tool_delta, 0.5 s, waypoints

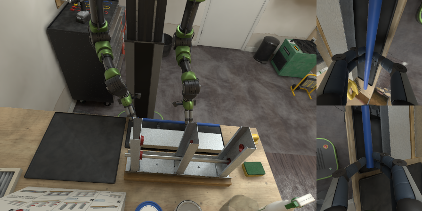R -45 860 623, 41 79 -45, -2 -48 -88, 11, tips 0 -14 145, 12 14 146, -12 14 147. L 255 859 614, 12 87 -48, 2 48 87, 12, tips 0 15 145, 12 -14 146, -12 -14 146. Base. Camera 1801, 8 76 64, 99 -10 0

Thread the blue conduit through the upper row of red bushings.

R469590433474500487489t500517492i500487495m500483493 L550412445529500496488t500482491i500515494m500513494
